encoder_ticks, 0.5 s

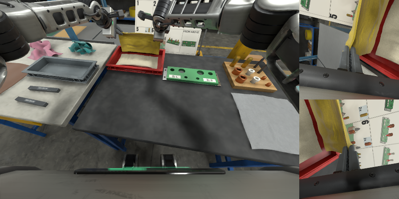R joints 100 6 -111 55 -116 49 -18, 719 -44 961, 77 2 -64, 63 -11 77, 2. L joints 96 23 -104 47 -83 35 -77, 752 167 960, 72 -26 -64, -64 11 -76, 2. Torso joints 342. Base. Head 0 55. Camera 112 0 1204, 57 0 -82, 0 -100 0
3181,2122,790,2678,724,2605,1849,2,3135,2305,860,2587,1106,2441,1175,2,342,0,0,2048,2049,2673

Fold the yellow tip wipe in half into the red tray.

3192,2142,775,2747,757,2629,1876,1,3151,2351,830,2682,1083,2463,1238,1,342,0,0,2048,2048,2672
